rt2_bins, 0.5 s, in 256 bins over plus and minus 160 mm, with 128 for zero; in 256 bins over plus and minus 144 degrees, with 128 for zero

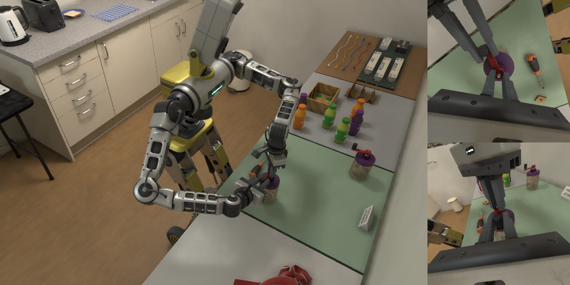R 420 -139 161, 11 96 -24, 99 -11 0, 20. L 426 -83 165, 0 0 -100, -72 70 0, 16. Base. Camera 701 -888 1079, -41 61 -68, 83 56 0

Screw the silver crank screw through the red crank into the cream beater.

0 128 128 128 128 128 128 210 127 128 128 128 128 185 219 128 128 128
